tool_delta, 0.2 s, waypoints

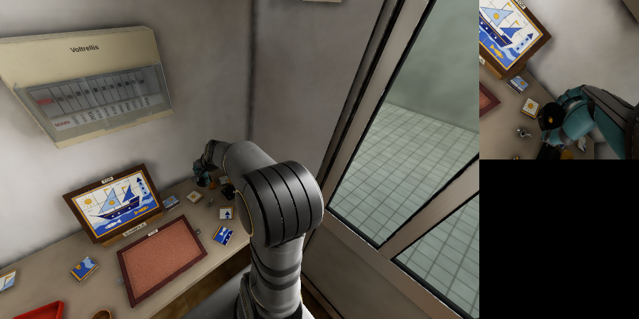R -133 524 481, 0 100 0, -60 0 80, 47, tips 12 9 104, 20 69 105, 6 69 105. Base. Camera 699, 0 67 75, 100 0 0

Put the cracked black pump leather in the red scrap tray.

R566498500500500492485t501510499i499495500m500495499 B500500500
